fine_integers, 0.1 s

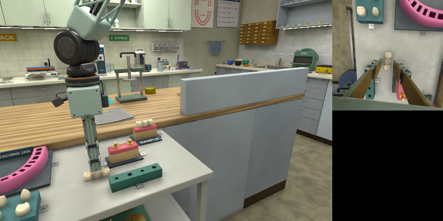R 582 613 70, 0 -1 -100, 99 -10 0, 46. Camera -17 657 408, 85 -43 -31, -45 -89 -1
58156,61322,6954,23287,20994,-57,4591

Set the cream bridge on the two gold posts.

58080,61291,6662,23376,21036,39,4603
